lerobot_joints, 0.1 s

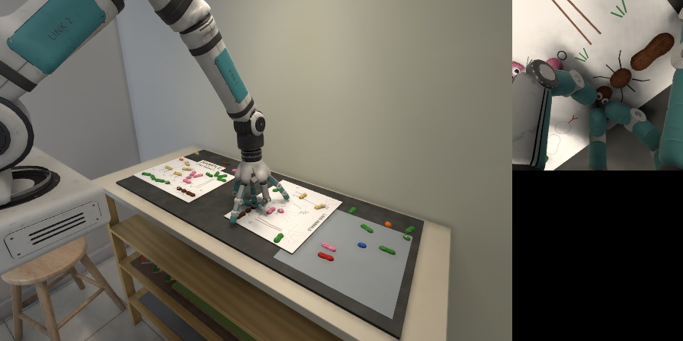R joints 14 40 107 -14 34 -78, 545 -159 17, -4 -13 -99, 25 96 -14, 14, tips 0 -15 133, 103 -34 137, 9 13 133, -8 11 132, -103 -33 137. Torso joints 669. Base. Camera -5 -543 453, 74 52 -43, 58 -81 3
{"j1.pos": 14.4, "j2.pos": 39.5, "j3.pos": 107.3, "j4.pos": -14.1, "j5.pos": 34.0, "j6.pos": -77.9, "grip.pos": 9, "thumb_x.pos": 0.0, "thumb_y.pos": -15.5, "thumb_z.pos": 132.7, "index_x.pos": 103.4, "index_y.pos": -33.6, "index_z.pos": 137.3, "middle_x.pos": 8.9, "middle_y.pos": 13.0, "middle_z.pos": 133.3, "ring_x.pos": -7.7, "ring_y.pos": 10.6, "ring_z.pos": 132.0, "little_x.pos": -103.4, "little_y.pos": -33.4, "little_z.pos": 136.6, "t1.pos": 669.0, "forward.pos": 0.0, "left.pos": 0.0, "turn_left.pos": 0.0}

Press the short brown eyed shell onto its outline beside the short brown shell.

{"j1.pos": 14.4, "j2.pos": 39.5, "j3.pos": 107.3, "j4.pos": -14.1, "j5.pos": 34.0, "j6.pos": -77.9, "grip.pos": 13, "thumb_x.pos": 0.0, "thumb_y.pos": -18.1, "thumb_z.pos": 132.8, "index_x.pos": 109.9, "index_y.pos": -35.6, "index_z.pos": 131.8, "middle_x.pos": 10.0, "middle_y.pos": 14.4, "middle_z.pos": 133.3, "ring_x.pos": -10.4, "ring_y.pos": 13.7, "ring_z.pos": 132.5, "little_x.pos": -110.1, "little_y.pos": -35.5, "little_z.pos": 131.5, "t1.pos": 669.0, "forward.pos": 0.0, "left.pos": -0.1, "turn_left.pos": 0.0}
